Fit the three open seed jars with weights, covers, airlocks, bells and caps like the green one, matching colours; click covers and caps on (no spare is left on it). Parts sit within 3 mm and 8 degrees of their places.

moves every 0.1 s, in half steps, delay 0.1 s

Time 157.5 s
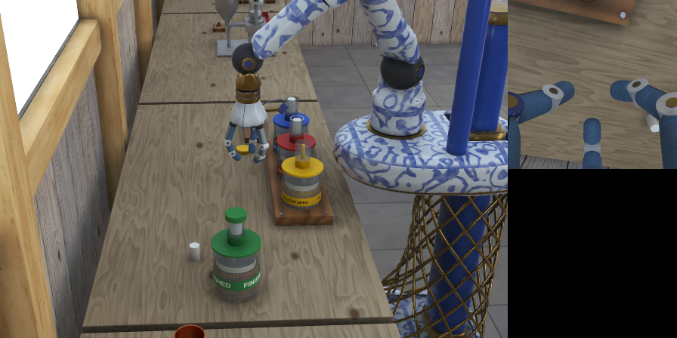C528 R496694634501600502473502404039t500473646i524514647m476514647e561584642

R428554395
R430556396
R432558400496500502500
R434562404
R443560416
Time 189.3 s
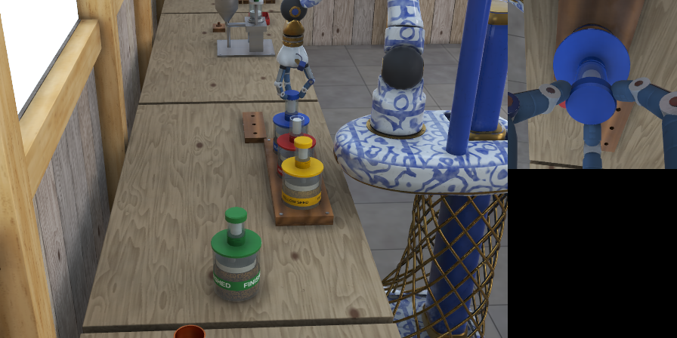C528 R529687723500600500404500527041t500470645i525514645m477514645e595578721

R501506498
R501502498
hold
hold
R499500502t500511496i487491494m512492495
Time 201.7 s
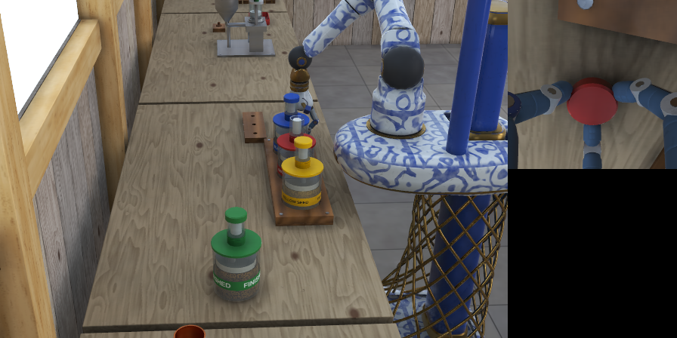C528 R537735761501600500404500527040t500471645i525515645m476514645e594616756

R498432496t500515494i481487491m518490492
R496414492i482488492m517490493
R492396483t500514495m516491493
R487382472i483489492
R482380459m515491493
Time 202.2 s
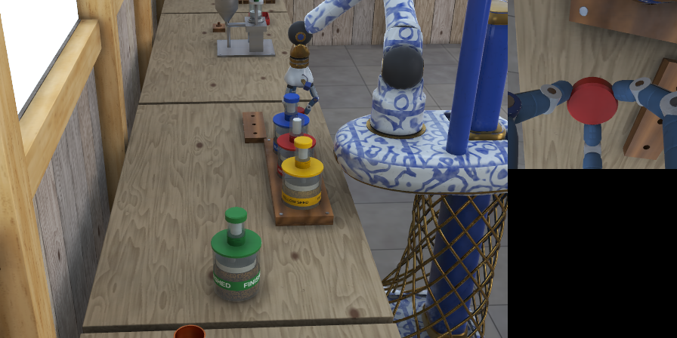C528 R535709758500600501404500527041t500471645i525514645m477514645e601600746

R478380447i483489493m515491494
R473390432
R471402416497500501500
R471420402t500513496i484489493m514492494
R475434390
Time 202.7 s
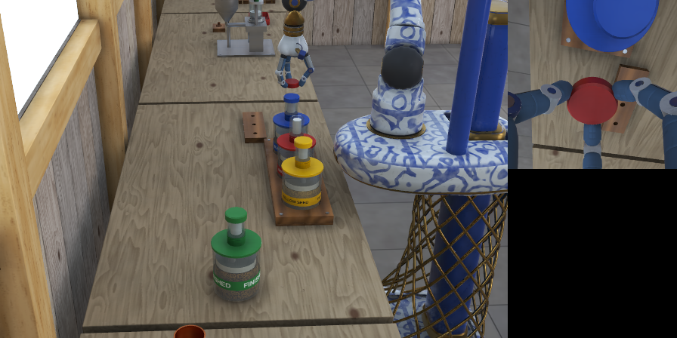C528 R528682738500600501404500527041t500471646i525514645m476514645e601584730

R482454378i485490493e489466452
R491470372t500512496i486490494m513492495
R501490371m512493495
R509504374t500511496i487491494
R517516391i487491495m511494496e486484467
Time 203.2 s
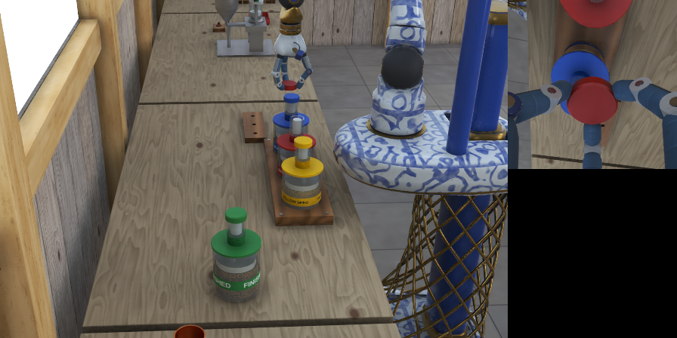C528 R526675708500600502404500527041t500471646i525514645m476514645e598576718

R519524414e487490477
R514526439e485492483
R508524462
R504514483t500510497i488491495
hold
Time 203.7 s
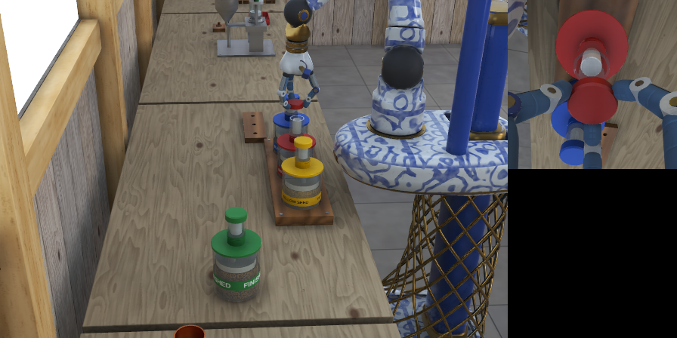C528 R530681691500600501404500527041t500471646i525514645m476514645e593572710

Rm510494496
Rt500510496
R501500498
R504504491
R505508482
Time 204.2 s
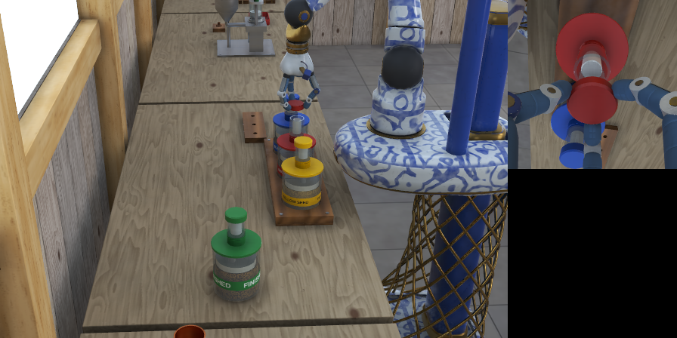C528 R530681690500600500404500528041t500471646i526514645m476514645e594573710

R506512480t500511496i487491494m511493495
R505516482
R504518491
R499518497t500512496i486491494
R500510500m512493495
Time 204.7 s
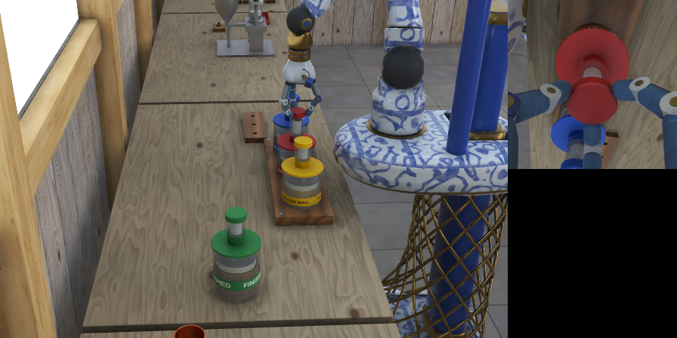C528 R531685686500600501404500528041t500471646i525514645m476514645e591571707

Ri486490494
hold
R500500500
hold
R500504500
R500508500498500499500
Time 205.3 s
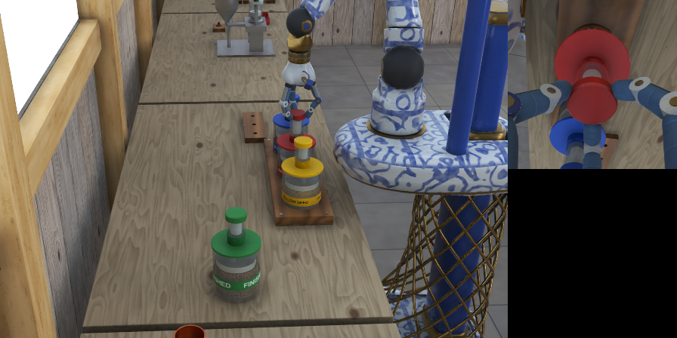C528 R531686686500600500404500528041t500471646i525514645m476514645e590571707

R500510500
R500510500
hold
hold
hold
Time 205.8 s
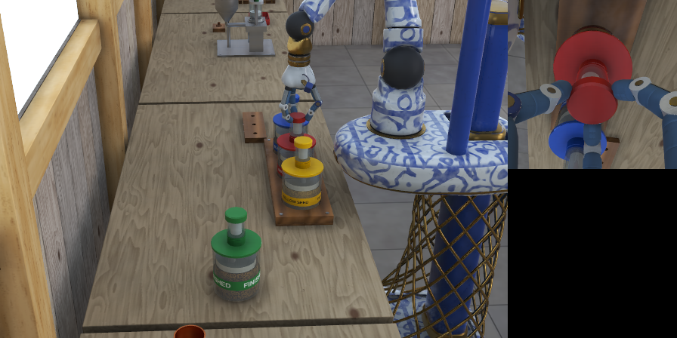C528 R531688686501600500404501528041t500471646i525514645m476514645e588572707

hold
Rm511493496
hold
hold
hold
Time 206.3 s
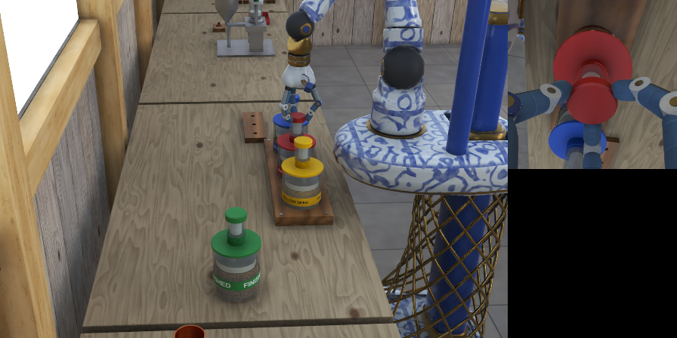C528 R531688686501600500404501528041t500471646i525514645m476514645e588572707

R500502500t500508497i490493496m508495497
Rt500502499i497498499m502498499
R500502500t500499500i501500500m499500500
Rt500499500i501501500m499501500
Rt500499500i502501500m499501500
R500498500t500498500i502501500m498502500
R500494500t500495500i505503500m495503500
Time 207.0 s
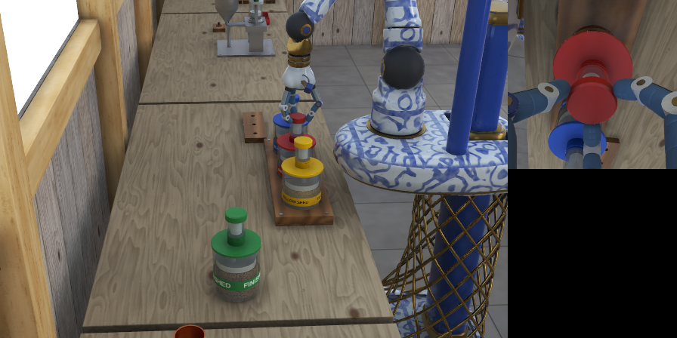C528 R531689686501600500404501527046t500468646i527515646m474514645e588572707

R500488500i504503501m494503501
R500480500m495503501
R501474498i502502501
R501482498
Rt500499500m499501500
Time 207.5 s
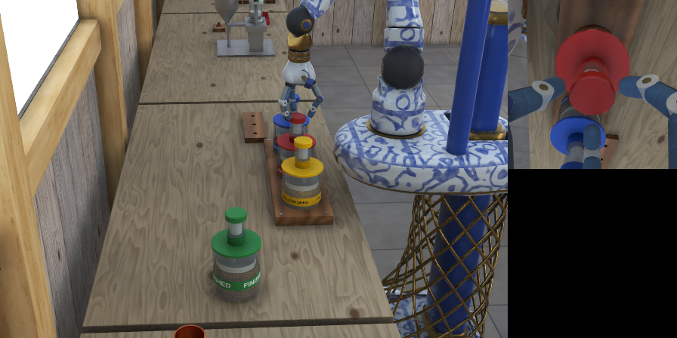C528 R531684686501600500404501528057t500463646i532518647m468518646e591571707

Rt500499501
hold
R502500501502500501500t500502500i497498500m502499500
Rt500508500i493496500m507496500
Rt500512500i489494500m510494500
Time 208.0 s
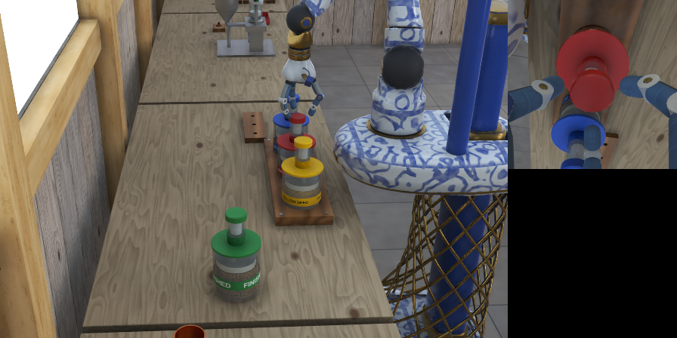C528 R531684686500600500404500528057t500463647i531518647m468518646e592571706

R500500500499498502500t500512500i489494500m510494500
Rt500512500i489494500m510494500
R500500500500500500500t500512500i489494500m510494500
Rt500512500i489494500m510494500
Rt500505500i495497500m509495500
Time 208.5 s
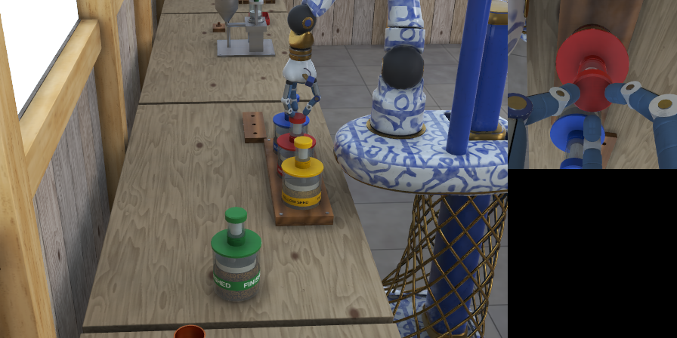C528 R531684686500600500404500527022t500482647i516509647m483510647e592571707

Rt500505500i495497500m505497500
Rt500502499i497498499m502499499
Rt500507497i492495496m506497496
Rt500502499i497498498m502499499
Rt500504499i495497497m506497498
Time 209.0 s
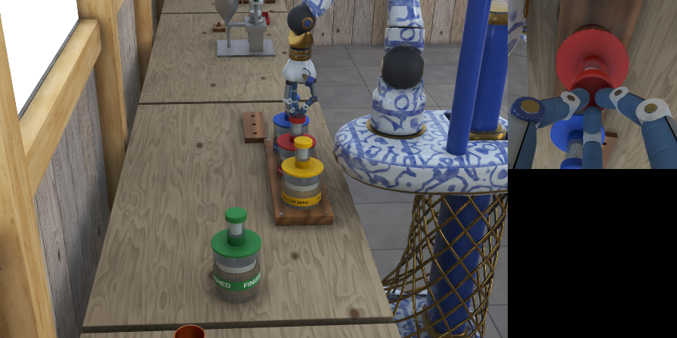C528 R531684686500600500404500527003t500490645i507504645m491505645e592571707

Rt500505498i493496496m508496497
R500502500m508495496
Rt500497502i503502502m497501502
Rt500497502m497502502
hold
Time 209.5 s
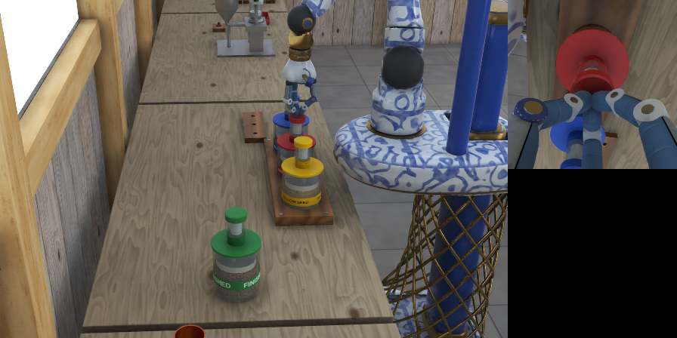C528 R531684686500600500404500527001t500491646i507504645m492504645e592571707

R500502500t500499500
R500504500
R500506500
R500508500
R500514500
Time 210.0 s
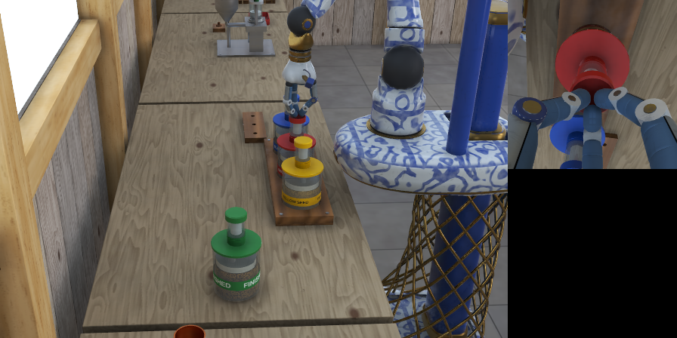C528 R531685686500600500404500527005t500489646i509505646m491505646e591571706

R500520500
R500526500
R500528500
R500532500t500503499i496497498m504497498
R496500499t500506498i492495496m508495496
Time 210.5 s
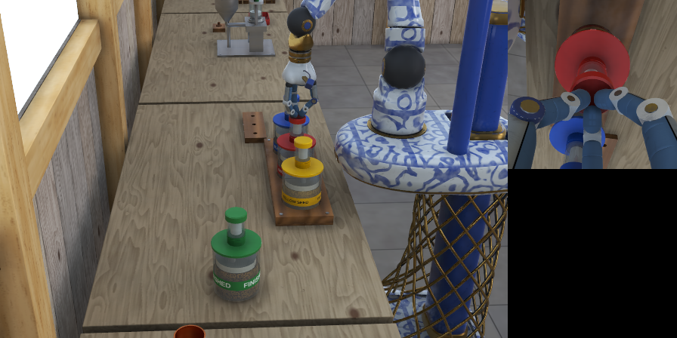C528 R531686686500600500404500527006t500489645i509505646m491505646e589571705

R496502499t500507497i491494495m510494495
R498502499t500505498
R500500500500500500500
R500500500
R500500500t500503499i494497497m506497497
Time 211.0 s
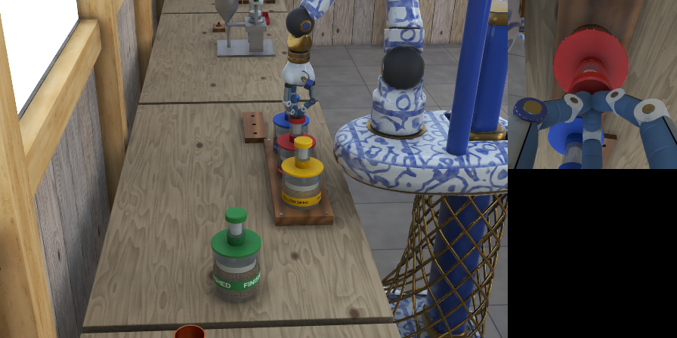C528 R530686686500600500404500527000t500492644i506503644m494503644e590571705

R500498500t500501500i497499499m502499499
R500492500t500497502i503502502m497502502
R500492500t500497502i503502502m497502502
R500494500
R500498500
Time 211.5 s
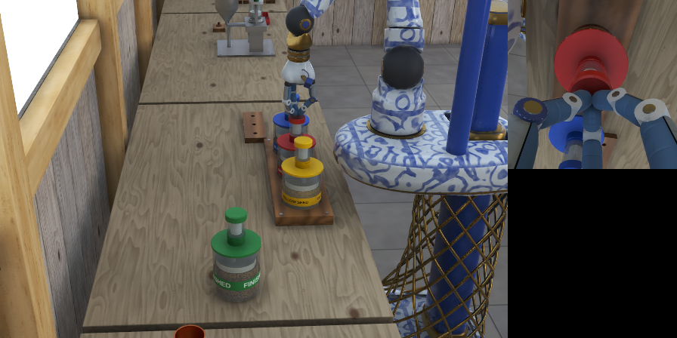C528 R531685686500600500404500527004t500490646i508505646m491505646e591571705

hold
hold
R502498494
R503498488
R504498483
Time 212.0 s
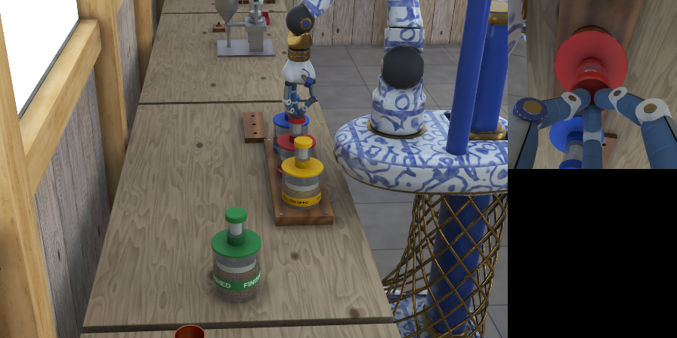C528 R531684685500600500404500527005t500489647i509505646m491505646e591571705

R503498485
R503498492
R502500497
hold
hold
R499500509
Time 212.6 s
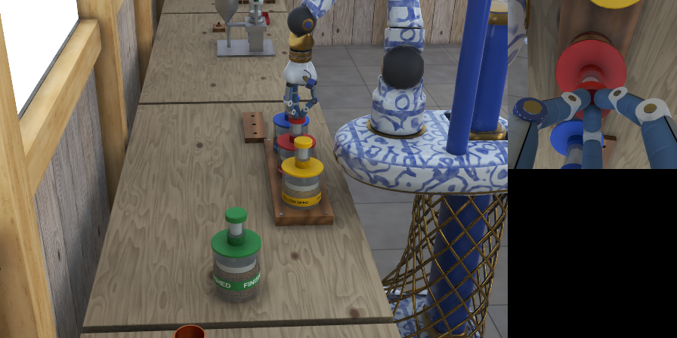C528 R531684683500600500404500527005t500489647i509505646m491505646e591570703

R498502521
R497504522e502502516
R498504518e498502513
R498506511
R498506503
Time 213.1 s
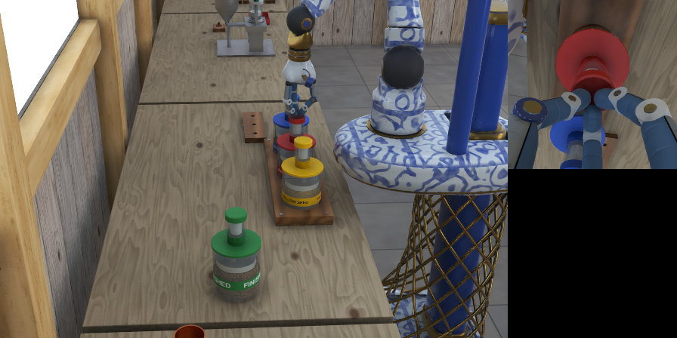C528 R531685687500600500404500527005t500489647i509505646m491505646e591571706

R500506500
R500506500
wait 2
R500504500
R501502498t500499501i501500501
R499502497
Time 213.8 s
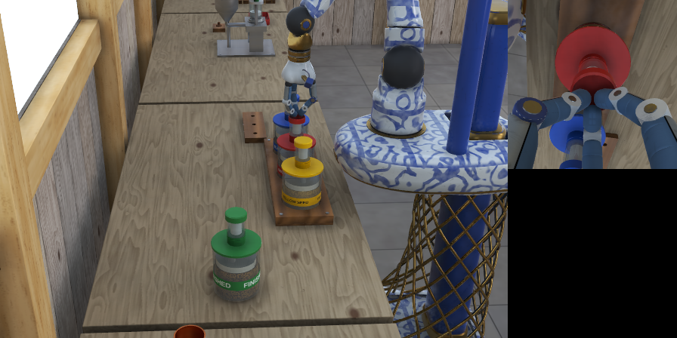C528 R531686687500600500404500527005t500490646i509505646m491505646e590571706

R501502496
R502502494t500498501
R502502494
R502502494
R502502494t500497501i502501501
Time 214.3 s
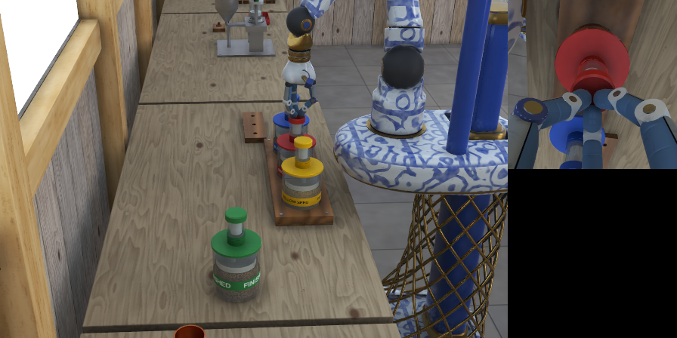C528 R531685686500600500404500527004t500490646i509505646m491505646e590571705

hold
Ri503501501
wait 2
R501502498
R501500498
Rm500501501
R501498498t500498501
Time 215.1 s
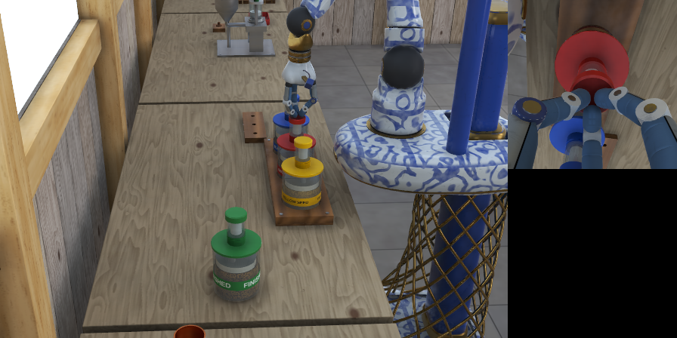C528 R531685686500600500404500527007t500488647i510506647m490505646e590570705

R501496498t500499500i501500500
R500496500t500501500i499500500
R500496500m500499499
hold
hold
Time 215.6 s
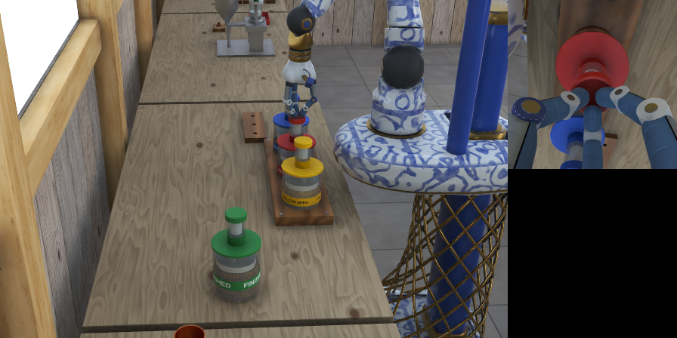C528 R531685685500600500404500527008t500488647i511506647m490506647e591570705

hold
R500492500t500495499i504502499m495503500
R500478500t500490499i509505499m491506500
R500460500t500485500i513508500m486508501
R500442500t500482500i516509500m484509500
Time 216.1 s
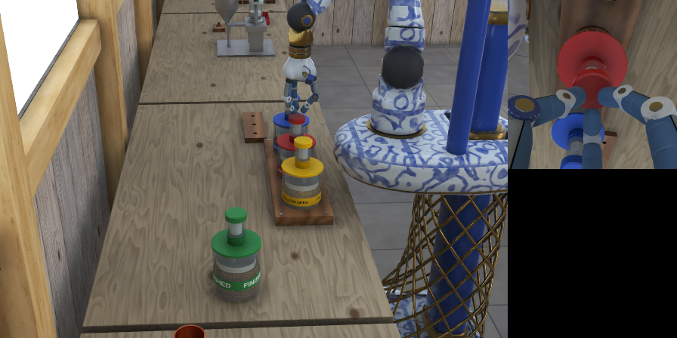C528 R531681685500600500404500527018t500482646i514508646m485508646e593571706

R500422500t500482500i517510500m483510500e543514540
R500406500500502500500t500482500i517510500m483510500e542518542
R502410501t500482500i517510500m483510500
R501422498t500482500i517510500m483510500
R498440499t500481500i517510500m483510500
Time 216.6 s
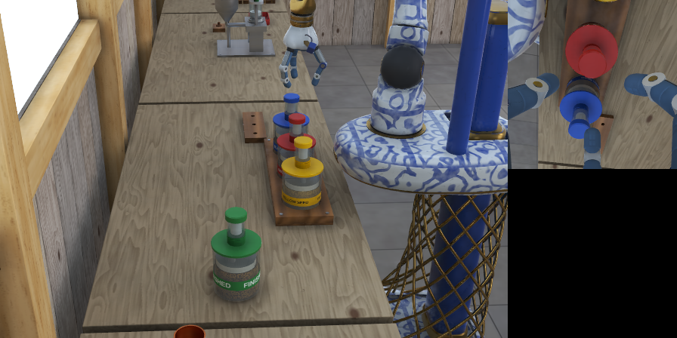C528 R531659686499600500404499528073t500455647i538522647m461522647e603574714

R500460500t500485500i514508500m486508500
R500480500
R500494500
hold
R500500500
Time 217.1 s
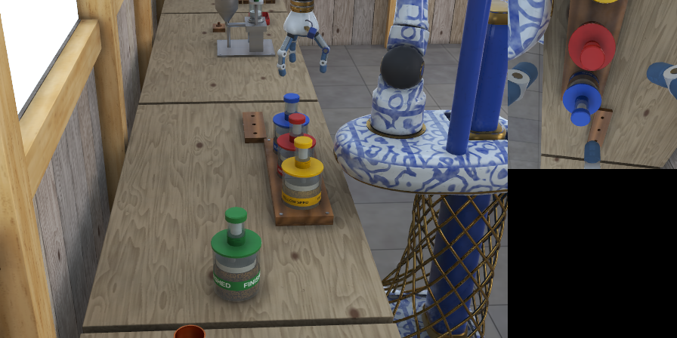C528 R531652685500600500404500528109t500437647i554531647m446531647e605574715

hold
hold
hold
hold
hold
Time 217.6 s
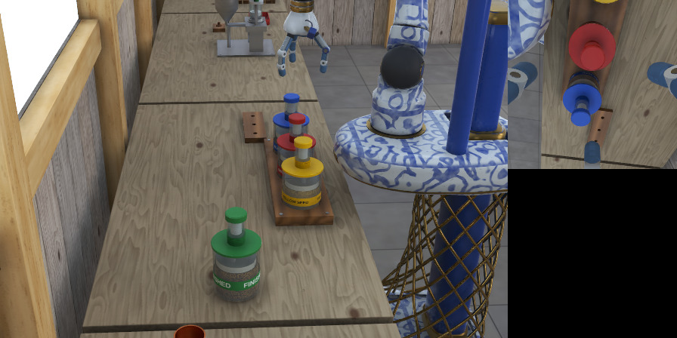C528 R531652685500600500404500528110t500437647i554532647m445531647e605574715

hold
hold
hold
hold
hold
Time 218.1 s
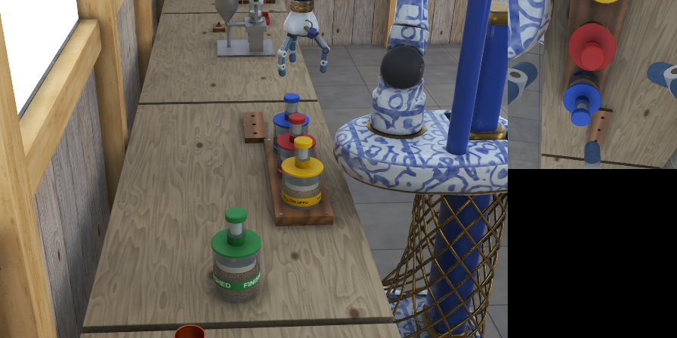C528 R531652685500600500404500528110t500437647i554532647m445531647e605574715

done
